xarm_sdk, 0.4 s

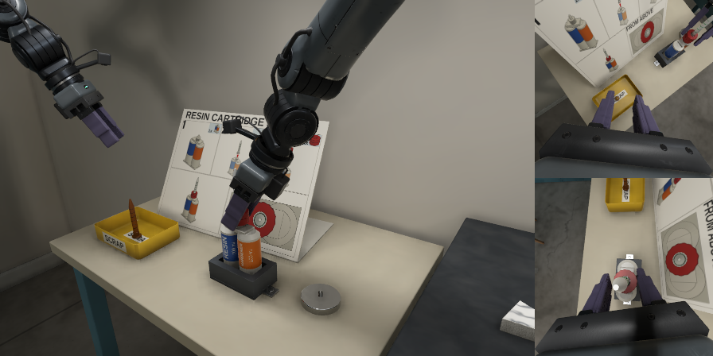R 409 13 942, -11 49 -87, 98 22 1, 45. L 371 328 1051, 36 -35 -86, -70 -71 0, 34. Base. Camera -12 -398 1234, 73 59 -36, 62 -79 -4
right.set_servo_cartesian([408.6, 12.6, 942.0, 179.6, -29.8, 103.0])
right.set_gripper_position(408)
left.set_servo_cartesian([371.4, 328.3, 1051.1, -179.7, -30.2, -45.0])
left.set_gripper_position(307)
base.move(0.0, 0.0, 0.0)

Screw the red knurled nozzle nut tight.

right.set_servo_cartesian([410.7, 14.2, 944.0, 179.8, -30.2, 138.7])
left.set_servo_cartesian([371.6, 328.7, 1051.4, -179.7, -30.2, -45.0])
base.move(0.1, 0.0, 0.0)
